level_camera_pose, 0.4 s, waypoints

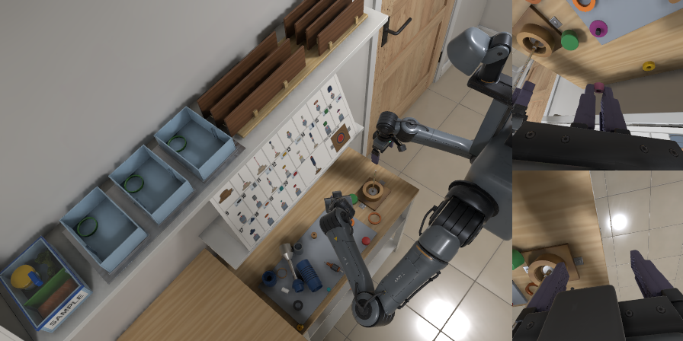R 277 1571 985, 0 100 0, 68 0 73, 94. L 62 1498 748, -4 79 61, -100 0 -7, 13. Base. Camera 1694, -14 85 51, 99 16 0
R569893496500600500568500573094 L515874437496579561400500493013 B500500500

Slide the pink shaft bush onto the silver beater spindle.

L546865457521579558406500534000
